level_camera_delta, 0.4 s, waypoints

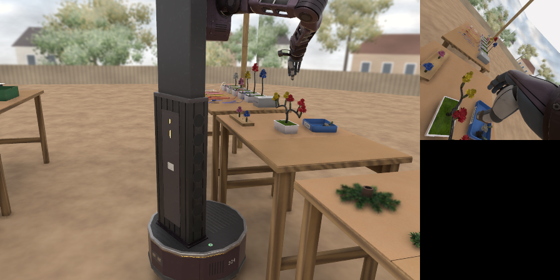R 395 112 1471, 11 97 20, 10 -21 97, 49, tips 12 9 105, 17 70 105, 3 71 105, -11 71 102, -23 73 92. Base. Camera 1119, 1 29 96, 100 -2 0

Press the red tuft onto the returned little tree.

done
